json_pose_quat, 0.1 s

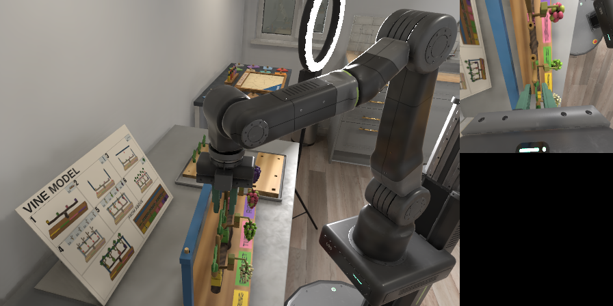R 550 -33 258, 0 0 -100, -88 48 0, 22. Base. Camera 742 434 692, -34 -79 -51, -93 37 4
{"arm": {"position": [0.550, -0.033, 0.258], "rotation": [0.001, 0.512, -0.859, 0.000], "gripper": 0.022}, "base": [0.000, 0.000, 0.000]}

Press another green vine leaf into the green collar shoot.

{"arm": {"position": [0.550, -0.032, 0.267], "rotation": [0.000, 0.512, -0.859, 0.000]}}
